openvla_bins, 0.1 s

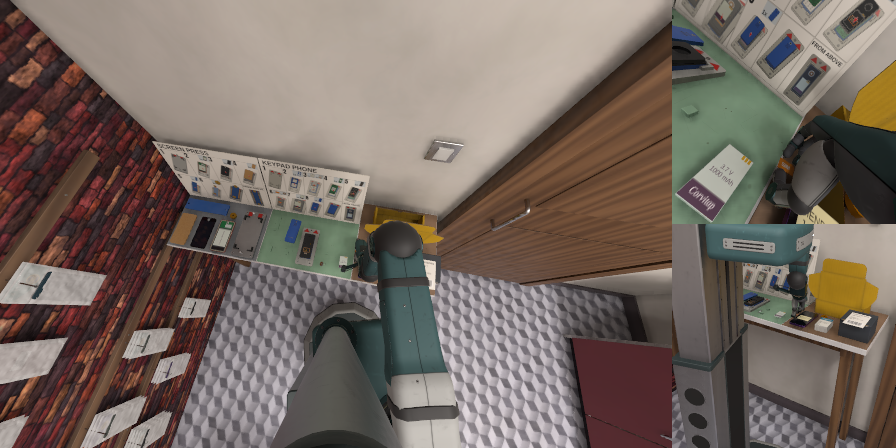R 91 129 1015, -12 35 93, 11 -93 36, 11, tips 17 29 106, 18 65 108, 6 44 74. Base. Head 85 69. Camera 988, 0 -36 -93

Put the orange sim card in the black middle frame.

128 128 128 128 128 128 9 128 128 128 128 128 128 128 128 128 128 128 128 128 128
